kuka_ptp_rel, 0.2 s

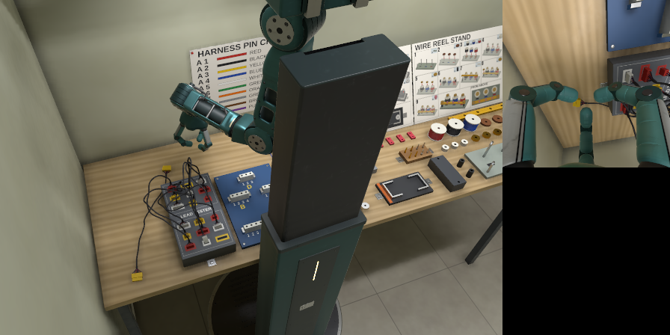R joints -36 2 96 -33 -89 -105, 367 156 895, -8 7 -99, -76 64 11, 25, tips 0 -21 136, 18 10 136, -18 11 136. Torso joints 835. Base. Camera -630 386 1924, 61 -26 -75, -38 -93 2

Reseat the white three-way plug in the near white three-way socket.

PTP_REL {A1 3.47, A2 -4.86, A3 2.97, A4 0.77, A5 -2.24, A6 10.33}
GRIP(19.7)
SET_thumb({thumb_x 0.0, thumb_y 1.4, thumb_z 0.4})
SET_index({index_x -0.2, index_y -0.3, index_z 1.1})
SET_middle({middle_x 0.7, middle_y -1.6, middle_z 0.3})
